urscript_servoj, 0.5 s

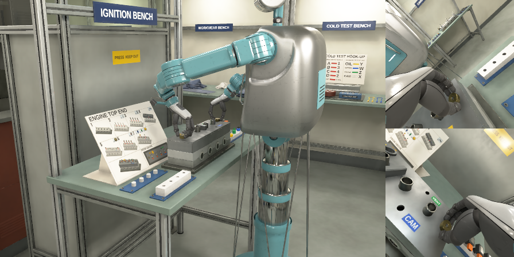R joints 40 53 -73 129 16 -75 72, 374 -188 154, 0 -1 -100, 100 9 0, 25, tips 15 25 124, 24 65 125, 6 66 126. L joints 74 30 -96 80 106 -95 -128, 373 184 157, 0 0 -100, 100 3 0, 26, tips 15 -24 125, 24 -64 125, 6 -65 126. Torso joints 450. Base. Camera -383 1492 572, 46 -85 -25, -88 -47 0
servoj([0.6986, 0.9332, -1.2711, 2.2588, 0.2741, -1.3159, 1.2508]) # right
rq_move(188) # right
set_thumb([0.015, 0.025, 0.124]) # right
set_index([0.024, 0.065, 0.125]) # right
set_middle([0.006, 0.066, 0.126]) # right
servoj([1.2945, 0.5205, -1.6773, 1.3955, 1.8483, -1.6617, -2.2372]) # left
rq_move(187) # left
set_thumb([0.015, -0.024, 0.125]) # left
set_index([0.024, -0.064, 0.125]) # left
set_middle([0.006, -0.065, 0.126]) # left
set_torso([0.450])
set_base([0.000, 0.000, 0.0000])

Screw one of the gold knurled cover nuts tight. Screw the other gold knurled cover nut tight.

servoj([1.1164, 1.0871, -1.6348, 2.0502, 1.1014, -0.6055, 0.0300]) # right
rq_move(179) # right
set_thumb([0.015, 0.024, 0.124]) # right
set_index([0.024, 0.068, 0.125]) # right
set_middle([0.006, 0.069, 0.126]) # right
servoj([1.2181, 0.7988, -1.6002, 1.5892, 1.9598, -1.1963, -1.5840]) # left
rq_move(176) # left
set_thumb([0.016, -0.024, 0.125]) # left
set_index([0.024, -0.069, 0.125]) # left
set_middle([0.006, -0.068, 0.126]) # left
